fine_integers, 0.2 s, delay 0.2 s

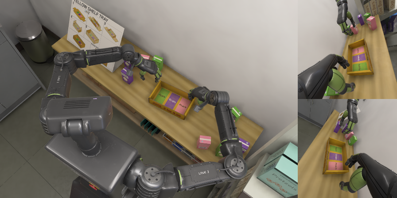R 537 -182 958, 0 0 -100, 46 89 0, 55, tips 15 12 124, 24 82 125, 6 82 125, -10 40 66, -21 39 60. L 538 94 956, -1 -1 -100, -45 89 -1, 54, tips 15 -12 124, 24 -81 125, 7 -81 125, -10 -40 66, -21 -39 59. Base. Camera -87 -312 2116, 39 26 -88, 53 -85 -1
53740,-18209,95791,-7436,-30499,53,5459,1507,1228,12442,2369,8188,12499,605,8185,12518,-975,3988,6586,-2096,3940,5953,53785,9443,95627,7323,-30479,113,5436,1475,-1194,12398,2351,-8138,12509,654,-8121,12527,-962,-4029,6587,-2150,-3911,5945,0,0,0

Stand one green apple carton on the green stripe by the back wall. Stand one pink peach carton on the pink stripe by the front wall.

54056,-18950,95665,-7454,-30566,4,5784,1507,928,12442,2369,8388,12499,605,8485,12518,-981,3979,6577,-2148,3947,5875,54266,9846,95549,7976,-30307,101,5420,1458,-1202,12398,2349,-8158,12510,659,-8128,12523,-1039,-4025,6552,-2126,-3911,6004,-6,0,-1
